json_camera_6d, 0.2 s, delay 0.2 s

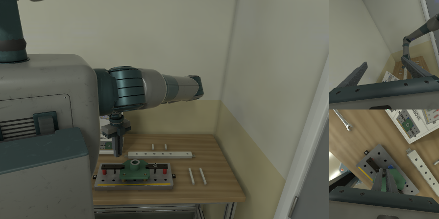R -230 216 1158, -5 91 41, 70 -26 67, 13. L -604 -232 908, 86 -9 50, 42 67 -60, 128. Base. Camera 805, 6 -91 -41
{"right": {"position": [-0.230, 0.216, 1.158], "rotation": [-0.713, -0.322, 0.623, 0.700, -0.260, 0.666], "gripper": 0.013}, "left": {"position": [-0.604, -0.232, 0.908], "rotation": [0.283, -0.732, -0.620, 0.424, 0.675, -0.604], "gripper": 0.128}, "base": [0.000, 0.000, 0.000]}

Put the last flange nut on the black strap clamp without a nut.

{"right": {"position": [-0.245, 0.248, 1.139], "rotation": [-0.901, -0.215, 0.377, 0.431, -0.347, 0.833], "gripper": 0.010}, "left": {"position": [-0.604, -0.232, 0.908], "rotation": [0.282, -0.732, -0.621, 0.424, 0.675, -0.603], "gripper": 0.128}, "base": [0.000, 0.000, 0.000]}
